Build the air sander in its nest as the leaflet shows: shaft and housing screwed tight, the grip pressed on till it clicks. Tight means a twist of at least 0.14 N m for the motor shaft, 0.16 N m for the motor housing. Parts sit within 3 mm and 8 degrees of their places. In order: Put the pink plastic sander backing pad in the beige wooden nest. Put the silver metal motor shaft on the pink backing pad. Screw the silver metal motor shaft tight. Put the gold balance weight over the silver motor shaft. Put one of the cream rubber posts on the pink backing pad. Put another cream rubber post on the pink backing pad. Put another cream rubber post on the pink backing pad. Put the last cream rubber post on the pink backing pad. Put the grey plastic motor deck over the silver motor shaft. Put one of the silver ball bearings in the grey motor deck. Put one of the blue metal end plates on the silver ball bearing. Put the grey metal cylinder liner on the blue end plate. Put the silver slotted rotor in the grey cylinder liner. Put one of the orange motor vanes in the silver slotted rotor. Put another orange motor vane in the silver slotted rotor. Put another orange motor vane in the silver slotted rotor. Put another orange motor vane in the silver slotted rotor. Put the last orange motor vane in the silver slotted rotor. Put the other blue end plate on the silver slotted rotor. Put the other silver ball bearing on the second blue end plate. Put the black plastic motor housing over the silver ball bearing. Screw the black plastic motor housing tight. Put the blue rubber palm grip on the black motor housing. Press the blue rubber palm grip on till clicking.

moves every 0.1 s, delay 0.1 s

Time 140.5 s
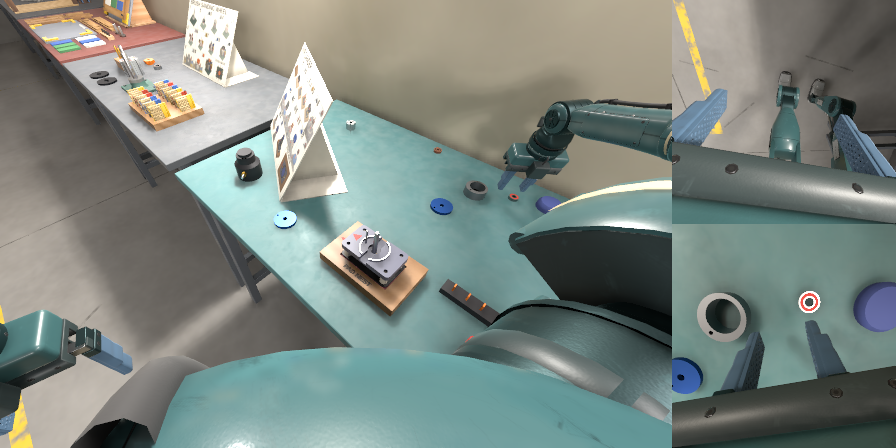C548 R619620390503597523599501485043e615542306 L425597265500600500586500551110e376531208 E470548

R512509509502504499500e492502511
Re497499505
hold
hold
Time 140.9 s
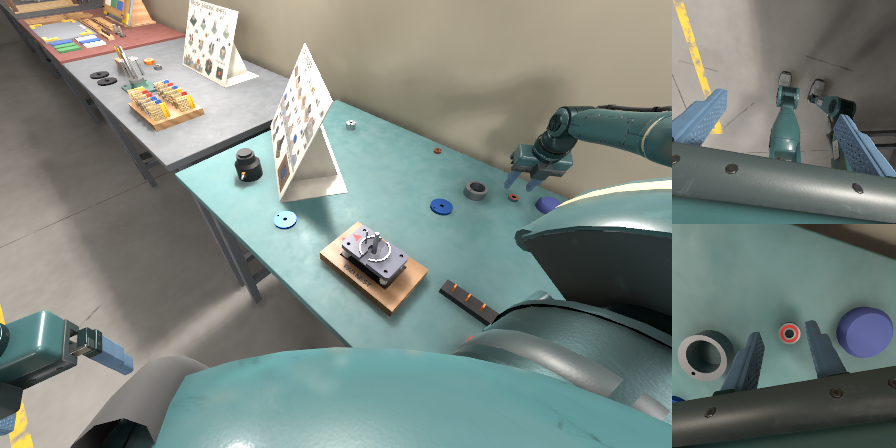C548 R625624394506597525597500478043e612544311 L425598265500600500586500551110e376531208 E470548

R502509500
R503518500
R502521500
R501516500
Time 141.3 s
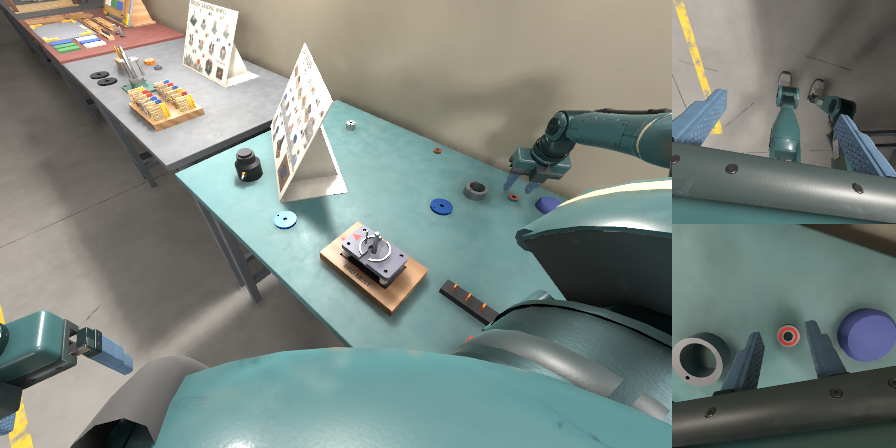C548 R626627395506597525597500478043e610545312 L425597265500600500586500551110e376531209 E470548

R500509500
hold
hold
R500500500500500500460
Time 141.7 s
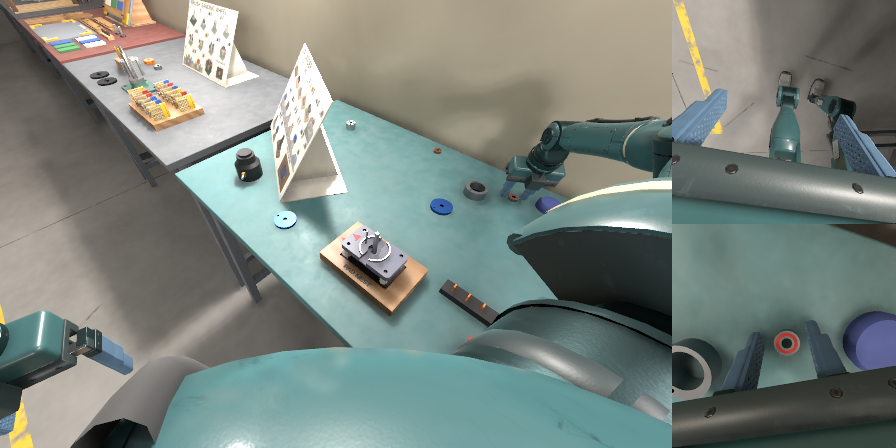C548 R626632395506597525597500478043e609547314 L425597265500600500586500551110e376531208 E470548

R500500500500500500460
R500500500500500500460
R500500500500500500466
hold
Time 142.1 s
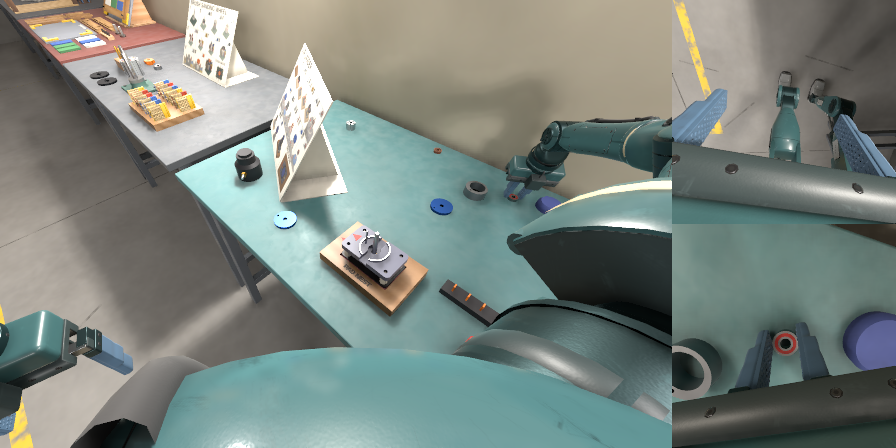C548 R626632395506597526597500478025e609547314 L425597265500600500586500551110e376531208 E470548

hold
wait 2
R500492500
R499485499
R491481495500497500500
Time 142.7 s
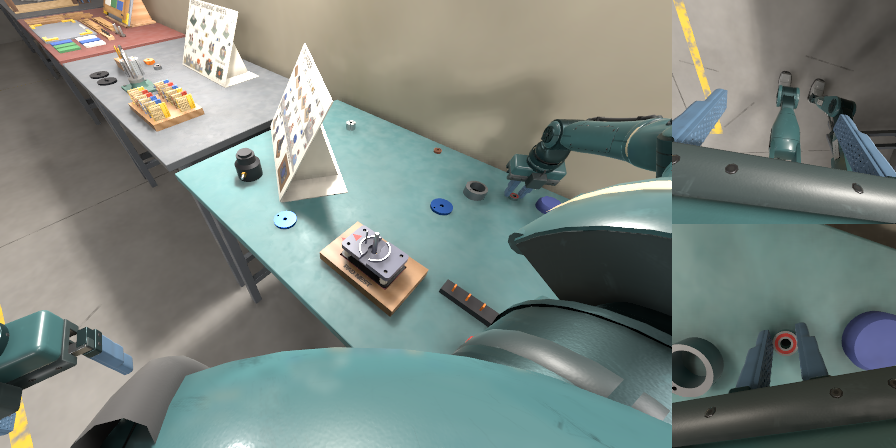C548 R626631394506597525598500478024e609546313 L425597265500600500586500551110e376531208 E470548

R482481490500493500500
R470481484500488500500
R461482478500485500500
R455483476500483500500
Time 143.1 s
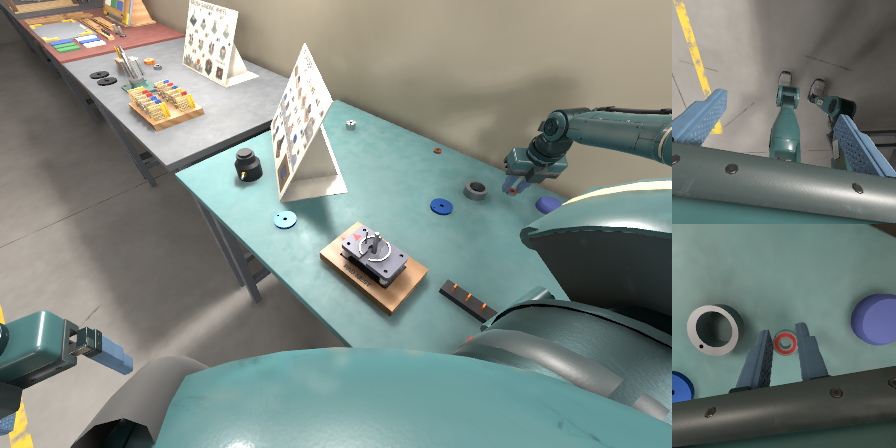C548 R617622389503596526599500490024e615542306 L425597265500600500586500551110e376531208 E470548

R454484475499483501500
R453485474499482501500
R452485474499482501500
R452486474500482500500e507500487
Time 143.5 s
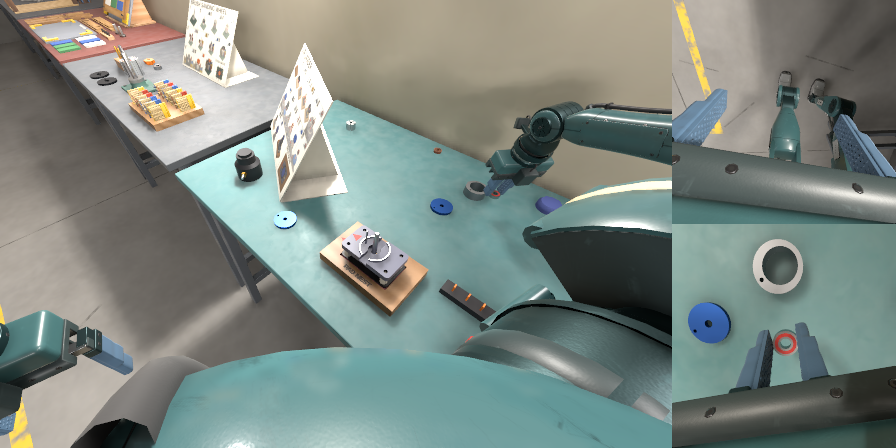C548 R598615378496596526599500515024e621540296 L425597265500600500586500551110e376531208 E470548

R452487474499482500500e505501490
R452488473499482501500e503501495
R452488474499482501500e501500498
R452489474499482501500e500500502
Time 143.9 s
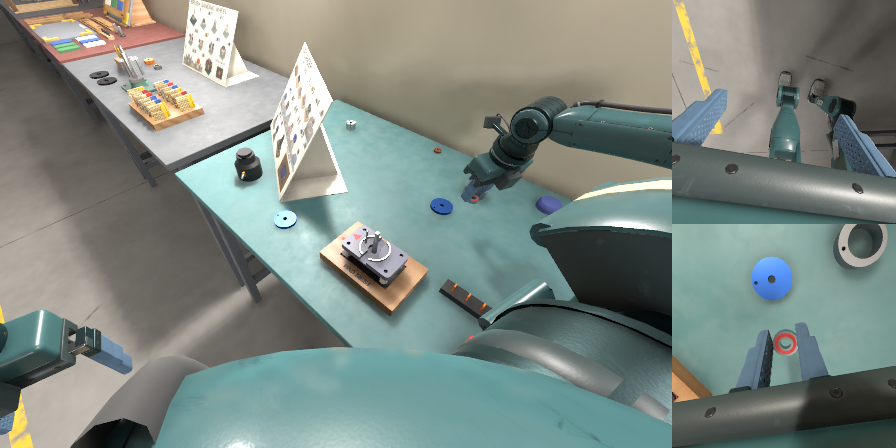C548 R578610367490597524592500539024e623539292 L425597265500600500586500551110e376531208 E470548

R452488474500481500500e498501505
R452488474500481500500
R452489474500482501500
R452490474499482501500
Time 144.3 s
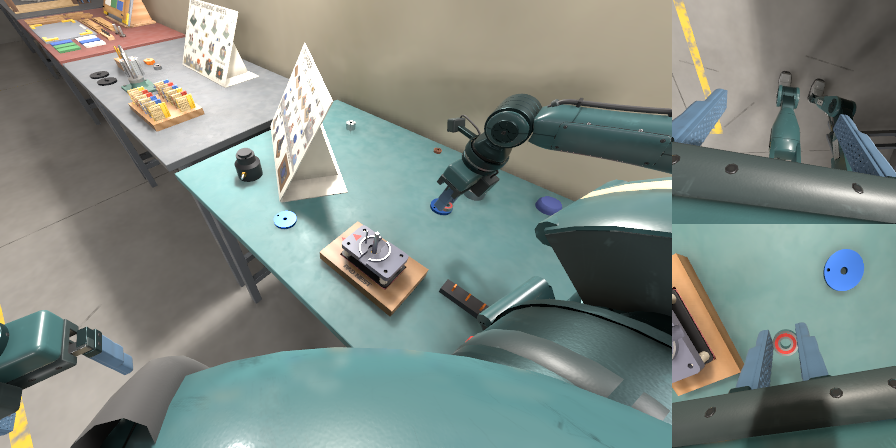C548 R558605356484597521578499562024e623540293 L425597265500600500586500551110e376531209 E470548

R452490474499482500500
R452490474499482500500
R452491474500482500500
R454493475500482501500
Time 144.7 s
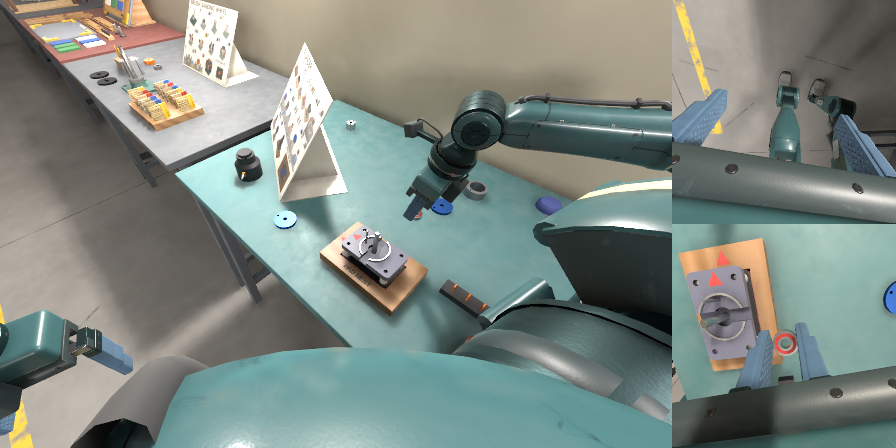C548 R539600344480597515559500580024e618540302 L425597265500600500586500551110e376531208 E470548

R458495477500484501500
R467499482499487501500
R476502487500491500500
R488502493500496500500e492498510
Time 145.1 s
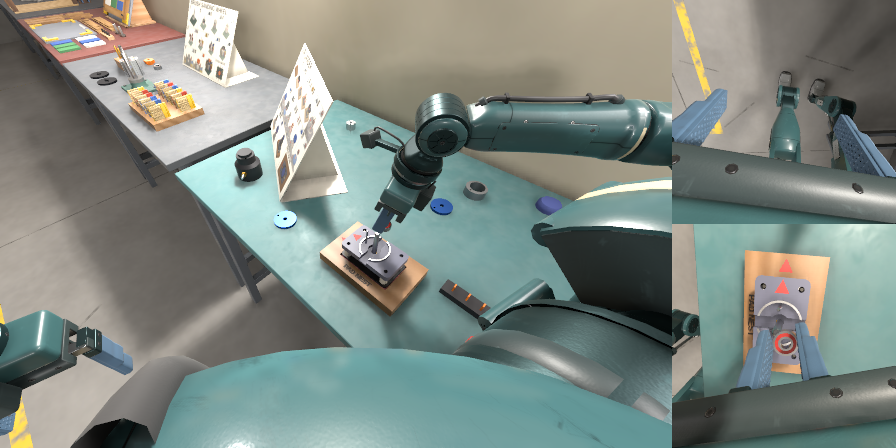C548 R523599335476597511541500591024e610541313 L425597265500600500586500551110e376531208 E470548

hold
hold
hold
hold
hold
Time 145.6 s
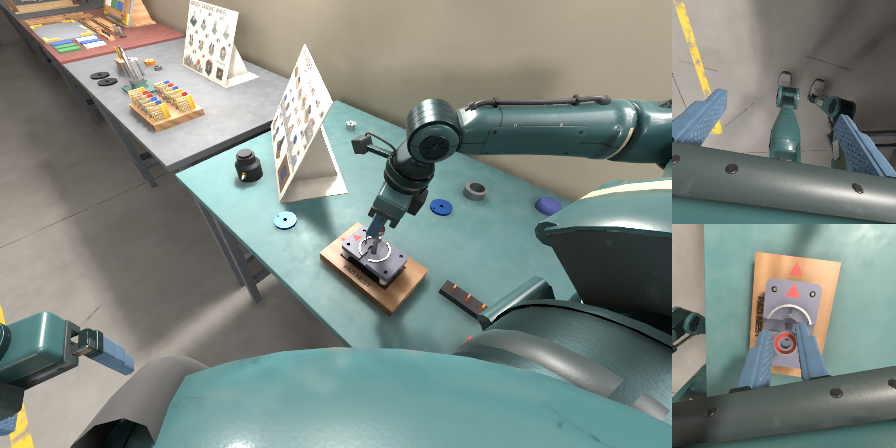C548 R521600334476597510539500592024e608541315 L425598265500600500586500551110e376532209 E470548

R500503501
R500507502
R500509501
R500508500
hold
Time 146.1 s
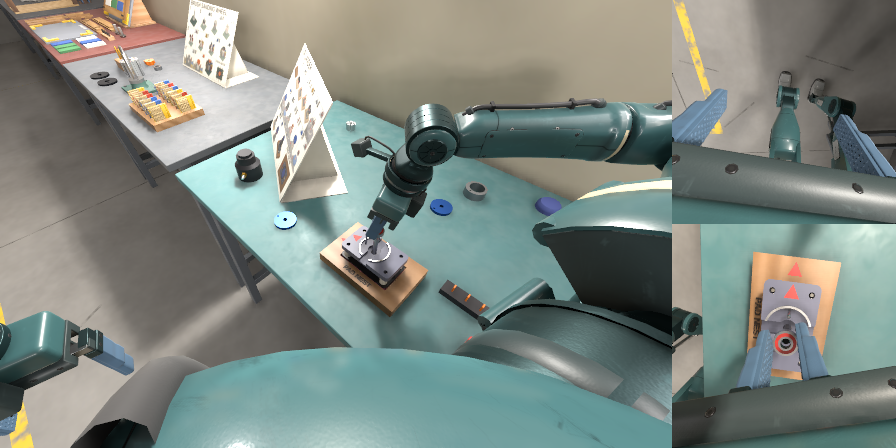C548 R521602335476597510539500592024e608542315 L425598265500600500586500551110e376532209 E470548

hold
hold
R500509500
R500518500
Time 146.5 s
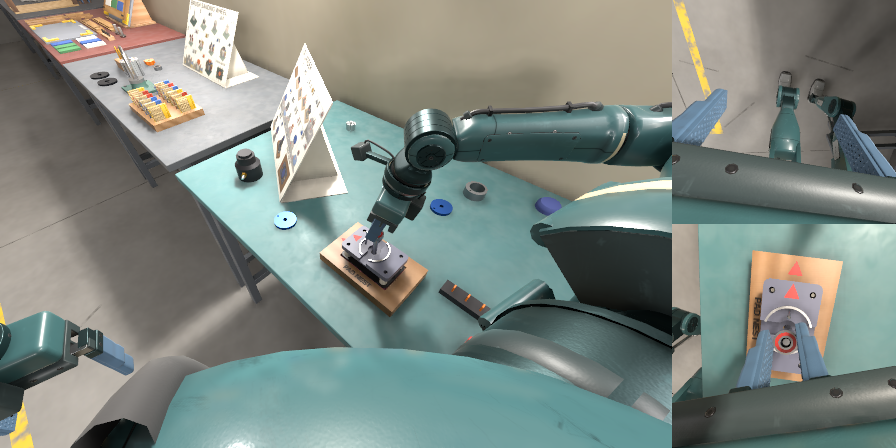C548 R521603335476597510539500592024e608542315 L425598265500600500586500551110e376532209 E470548

R500524500
R500524500
R500520500500499500500
R500514500
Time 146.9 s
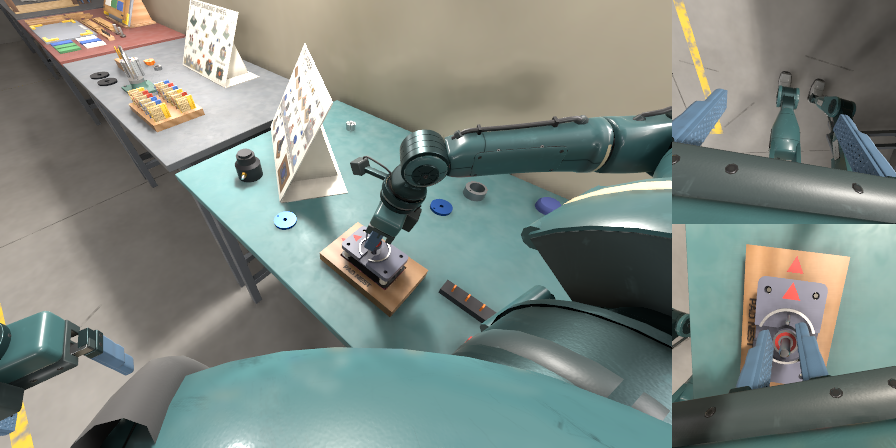C548 R521612335476597510539500592024e607544316 L425598265500600500586500551110e376532209 E470548

R500507500
hold
hold
hold
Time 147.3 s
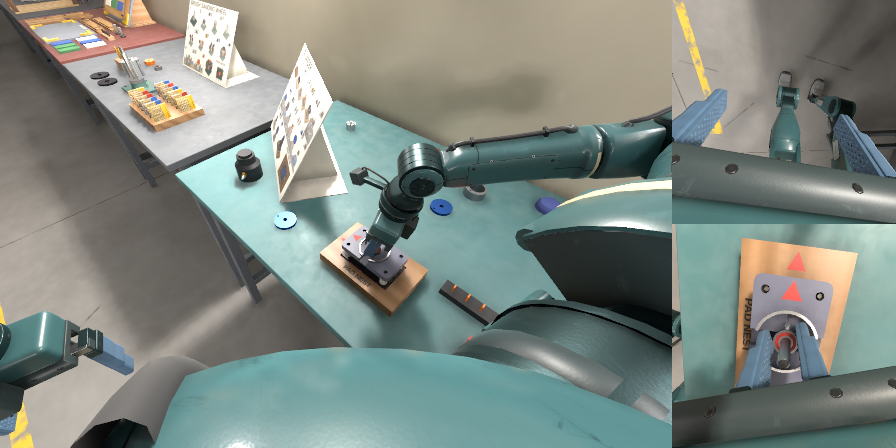C548 R521616335476597510539500592024e606545317 L425598265500600500586500551110e376532209 E470548

R500499500500500500510
R500499500500500500508
hold
hold
R500497500
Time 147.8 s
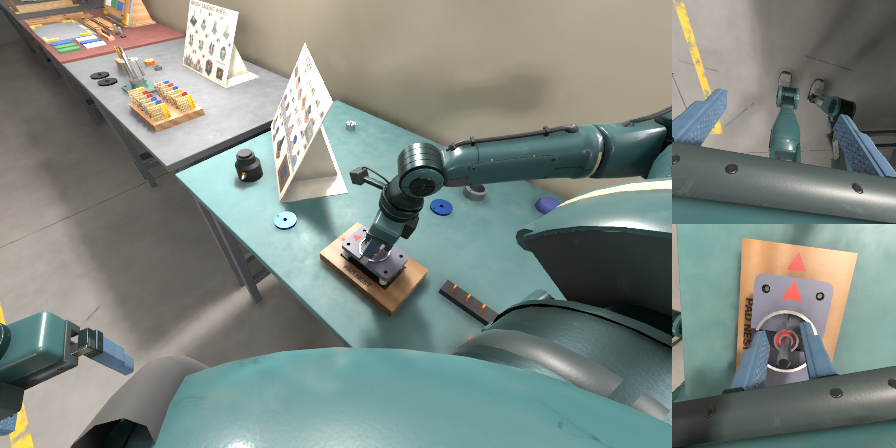C548 R521616335476597510539500592032e606545317 L425598265500600500586500551110e376532209 E470548

R500490500
R500483500
R500478500
R496477502500502500540
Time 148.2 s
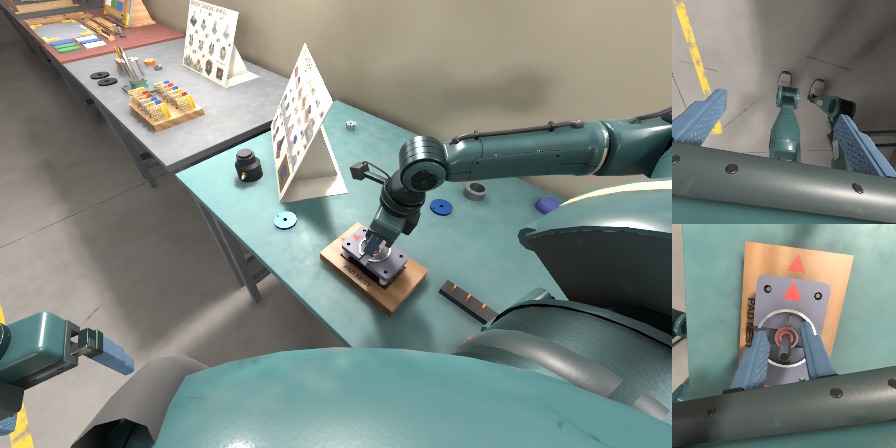C548 R521612335476597510539500592032e607544316 L425598265500600500586500551110e376532209 E470548

R490479507499505498540
R480487514498509496540e474496525
R469496521497514494533
R461503527496519493500
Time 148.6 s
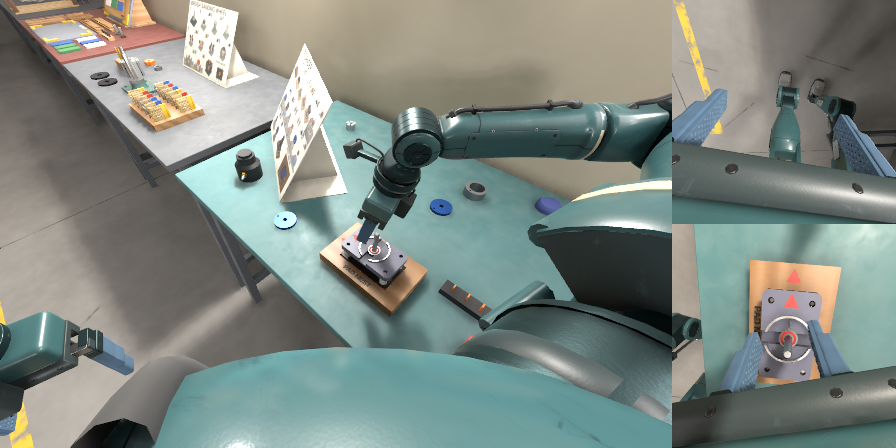C548 R517604337479597510545500589052e602542320 L425598265500600500586500551110e376531209 E470548

R456509529495521493500
R455515530495522494500
R455518530495522495500
R455520530495522496500e437508516
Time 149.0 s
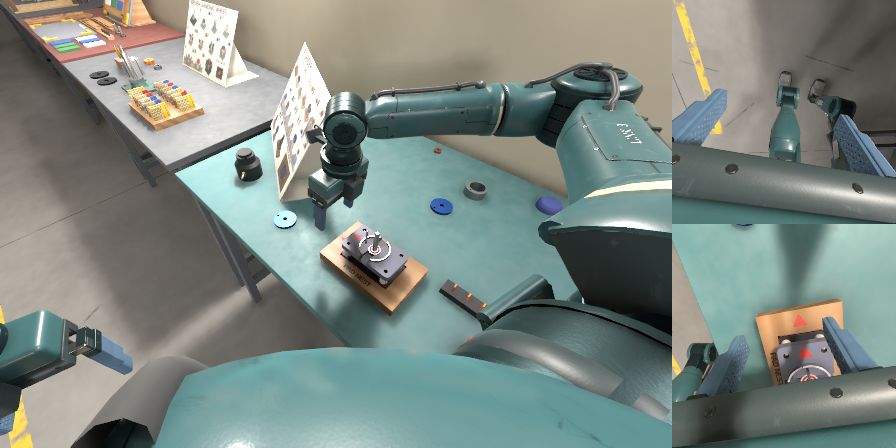C548 R499606349492599507568500573076e578543334 L425597265500600500586500551110e376531208 E470548

R455522530496521496500
R457524529497520497500
R460527527498519499500
R467525523499516500500
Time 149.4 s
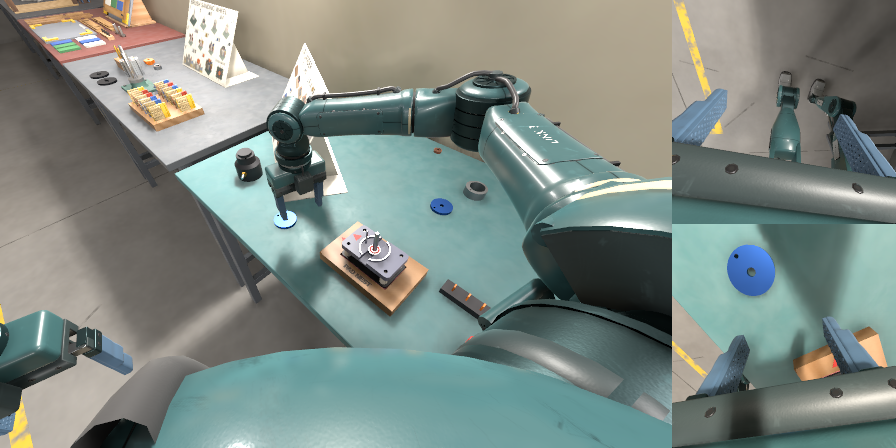C548 R481615361500600501587500549076e552548339 L425597265500600500586500551110e376531209 E470548

R478522516500511500500
R488516509501506500500
R496508504
hold
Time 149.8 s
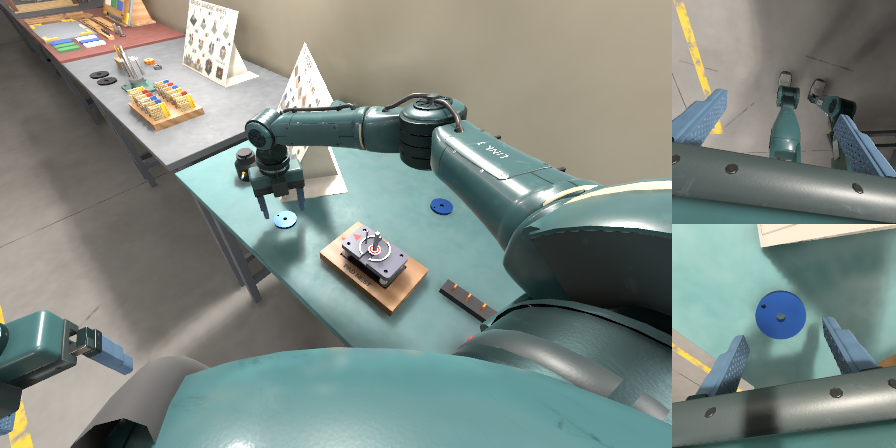C548 R470623367500600500594500533076e537553336 L425597265500600500586500551110e376531209 E470548

hold
hold
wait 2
R500501501
hold
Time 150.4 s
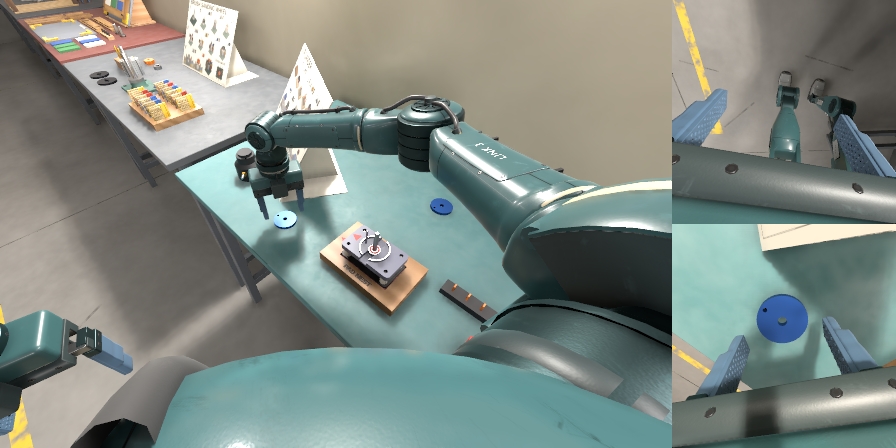C548 R470624368500600500594500533076e537554336 L425597265500600500586500551110e376531208 E470548

hold
hold
R499508501
R498516502
R498519501
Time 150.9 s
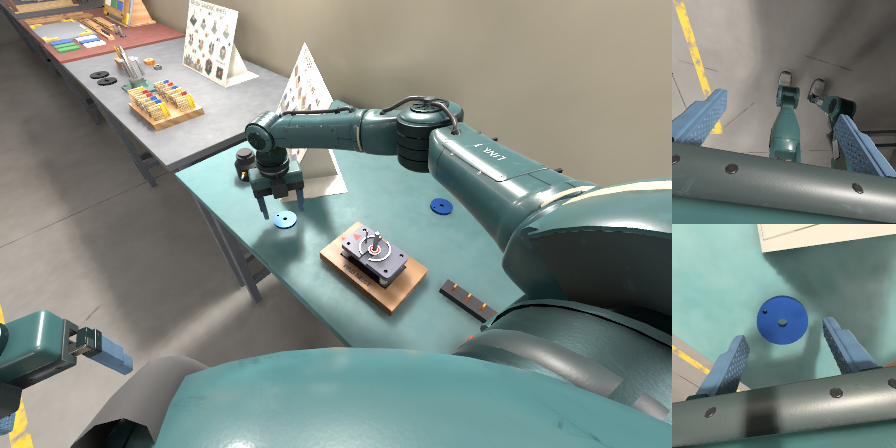C548 R470625368500600501594500533076e536554336 L425597265500600500586500551110e376531209 E470548

R499515500
R500509500
hold
hold
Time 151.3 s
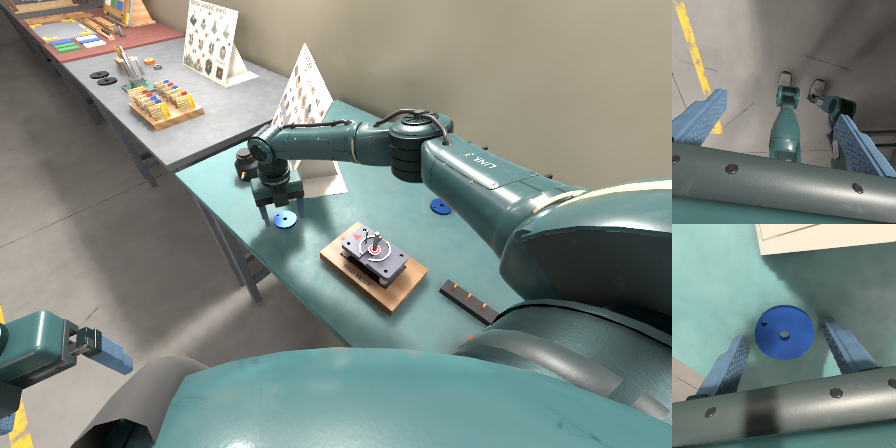C548 R469632368500600500594500533076e534558335 L425597265500600500586500551110e376531208 E470548

R500500500500501500460
R500500500500501500460
R500500500499500500460
R500500500500500500460
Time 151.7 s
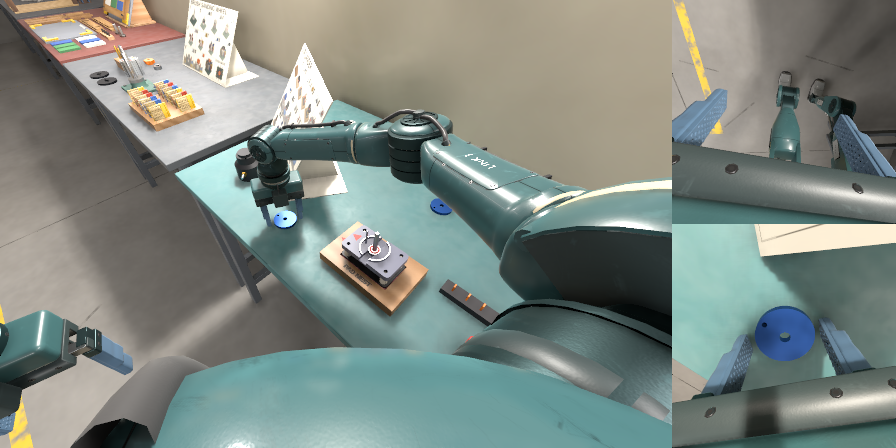C548 R469632368500600500595500532064e534558335 L425597265500600500586500551110e376531208 E470548

R500500500500500500460
R500500500500500500490
R500500500500500500490
R500500500500500500490
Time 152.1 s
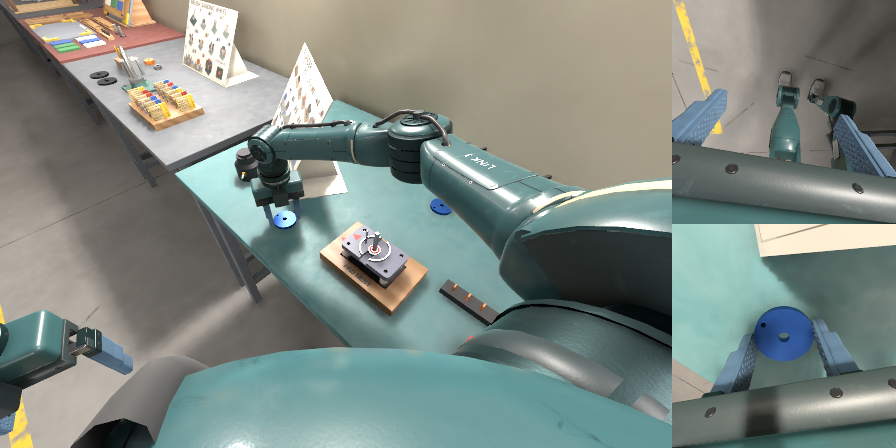C548 R469632368500600500595500532056e534558335 L425597265500600500586500551110e376531208 E470548

hold
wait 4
R500492500
R501484499e504487504
R506478496e512485506
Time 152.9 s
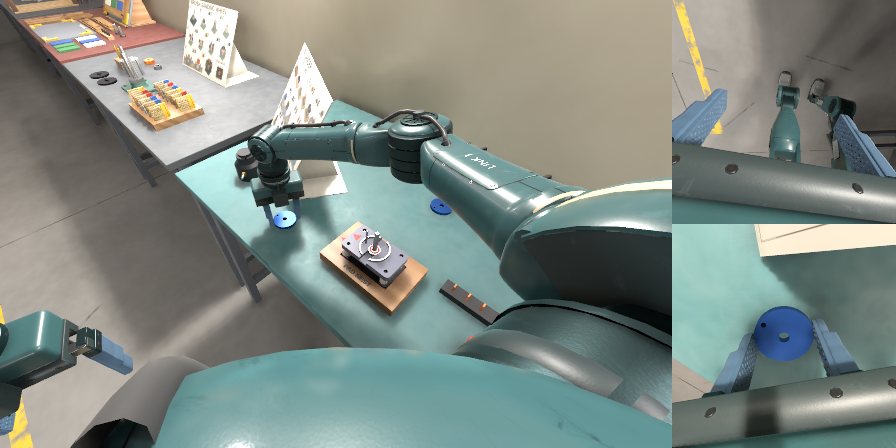C548 R469631368500600500595500532056e534558335 L425597265500600500586500551110e376531208 E470548

R513476491500501500500
R523474485500503500500
R531472481500504500500
R537471477500505500500
